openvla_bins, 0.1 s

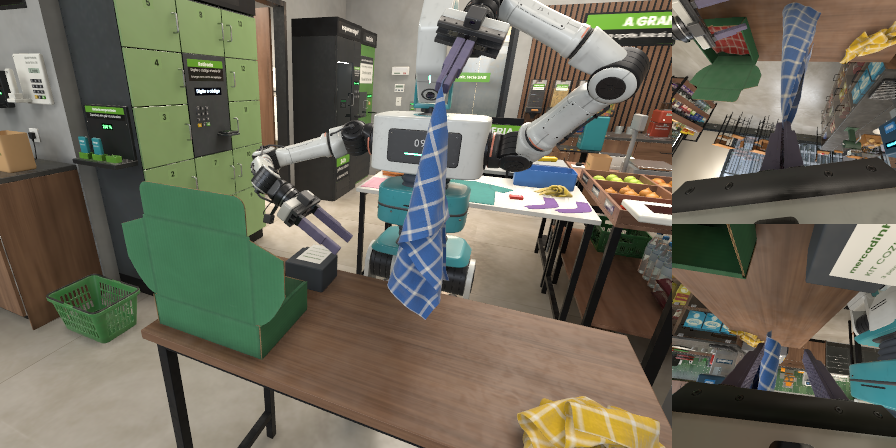R 13 47 927, 77 63 -12, 40 -33 86, 71. L 201 -262 675, -47 83 -31, 88 40 -26, 2. Base. Camera 558, 2 -93 -36

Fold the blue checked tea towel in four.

128 128 128 128 128 128 141 128 128 128 128 128 128 7 128 128 128
